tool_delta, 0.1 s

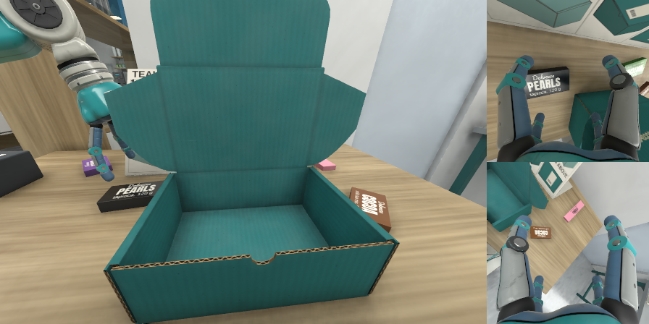R 319 -112 170, -22 73 64, 96 5 27, 126, tips 0 -73 123, 72 0 123, 0 72 123, -72 0 123. L -196 115 300, 34 94 9, 48 -25 84, 126, tips 0 70 123, 69 0 123, 0 -69 123, -69 0 123. Base. Head -4 24. Camera 212, 0 41 91, 100 0 0

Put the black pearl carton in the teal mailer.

R500500500 L498501501500500500499t500500500i500500500m500500500r500500500 B500500500
